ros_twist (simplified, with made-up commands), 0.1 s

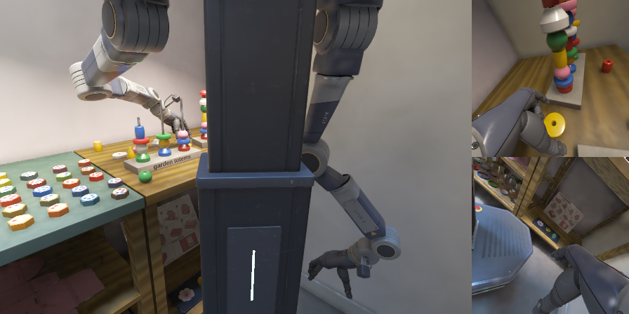R 103 -289 547, 0 0 -100, 65 76 0, 96, tips 15 -12 123, 21 106 124, 4 106 125, -13 107 122, -28 104 102. L 632 206 884, -13 -35 -93, -94 34 0, 59, tips 15 4 124, 15 -97 125, 6 -44 74, -10 -40 66, -21 -39 59. Base. Camera -475 50 1172, 94 -7 -32, -7 -100 1

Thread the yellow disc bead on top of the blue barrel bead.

right_twist: {linear: {x: 0.000, y: 0.000, z: 0.000}, angular: {x: 0.00, y: 0.00, z: 0.00}}
right_gripper: {position: 0.096}
right_thumb: {thumb_x: 0.000, thumb_y: 0.000, thumb_z: 0.000}
right_index: {index_x: 0.000, index_y: 0.000, index_z: 0.000}
right_middle: {middle_x: 0.000, middle_y: 0.000, middle_z: 0.000}
right_ring: {ring_x: 0.000, ring_y: 0.000, ring_z: 0.000}
right_little: {little_x: 0.000, little_y: 0.000, little_z: 0.000}
left_twist: {linear: {x: 0.001, y: 0.000, z: -0.009}, angular: {x: 0.00, y: 0.00, z: 0.00}}
left_gripper: {position: 0.059}
left_thumb: {thumb_x: -0.002, thumb_y: -0.013, thumb_z: 0.001}
left_index: {index_x: 0.000, index_y: 0.020, index_z: 0.000}
left_middle: {middle_x: 0.000, middle_y: 0.000, middle_z: 0.000}
left_ring: {ring_x: 0.000, ring_y: 0.000, ring_z: 0.000}
left_little: {little_x: 0.000, little_y: 0.000, little_z: 0.000}
cmd_vel: {linear: {x: 0.000, y: 0.000}, angular: {z: 0.00}}
